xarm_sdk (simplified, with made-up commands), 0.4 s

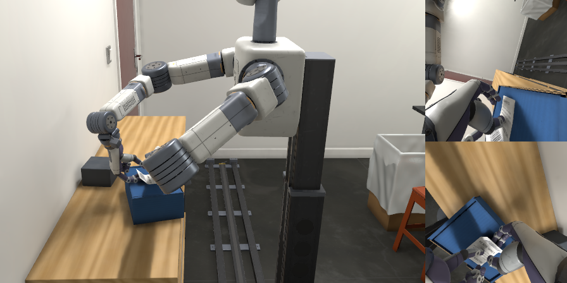R 439 -5 128, -75 -42 -51, 48 17 -86, 26, tips 16 27 125, 23 70 124, 6 65 124, -10 41 61, -22 40 54. L 381 -33 114, 43 -49 -76, 42 85 -32, 30, tips 13 -24 124, 24 -70 125, 6 -70 125, -10 -40 66, -22 -39 60. Base. Camera 218 1297 730, -2 -94 -35, -100 1 1
right.set_servo_cartesian([439.0, -5.3, 128.3, -120.5, 4.2, 116.9])
right.set_gripper_position(226)
right.move_thumb(15.5, 27.0, 124.7)
right.move_index(23.4, 69.9, 124.5)
right.move_middle(5.7, 65.1, 123.8)
right.move_ring(-9.7, 40.8, 61.0)
right.move_little(-22.1, 40.1, 54.5)
left.set_servo_cartesian([380.5, -33.1, 113.5, -157.3, 34.8, 167.0])
left.set_gripper_position(270)
left.move_thumb(13.2, -24.4, 124.2)
left.move_index(23.5, -69.7, 125.1)
left.move_middle(6.2, -70.1, 125.5)
left.move_ring(-9.7, -40.1, 66.3)
left.move_little(-21.7, -39.3, 59.7)
base.move(0.0, 0.0, 0.0)

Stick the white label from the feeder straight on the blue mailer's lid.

right.set_servo_cartesian([463.4, -0.4, 133.0, -120.8, 4.1, 116.8])
right.set_gripper_position(380)
right.move_thumb(15.5, 20.9, 124.2)
right.move_index(23.9, 73.6, 124.9)
right.move_middle(5.4, 85.5, 123.8)
right.move_ring(-9.6, 40.6, 64.4)
right.move_little(-20.8, 39.4, 59.6)
left.set_servo_cartesian([381.5, -32.3, 109.2, -157.3, 34.2, 167.0])
left.set_gripper_position(346)
left.move_thumb(21.2, -16.0, 124.8)
left.move_index(23.5, -69.0, 125.3)
left.move_middle(6.2, -70.2, 125.5)
left.move_ring(-9.7, -40.1, 66.4)
left.move_little(-21.4, -39.3, 59.9)
base.move(0.0, 0.3, 0.0)
